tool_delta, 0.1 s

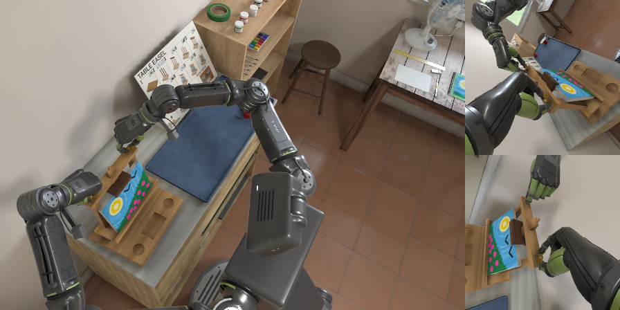R -233 930 599, -19 98 5, -86 -14 -49, 6, tips 8 33 123, 17 62 125, 7 45 63, -10 42 56, -22 41 51. L -313 928 431, -19 96 20, -65 4 -76, 3, tips 18 -34 124, 16 -59 126, 7 -45 63, -10 -43 56, -22 -42 51. Base. Camera 1276, 8 84 54, 100 -10 0

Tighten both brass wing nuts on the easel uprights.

R500500500501501508494t509512498i500490497m500500500r500500500l500500500 L501502502502499515497t493487495i503515495m500500500r500500500l501500500 B500500500
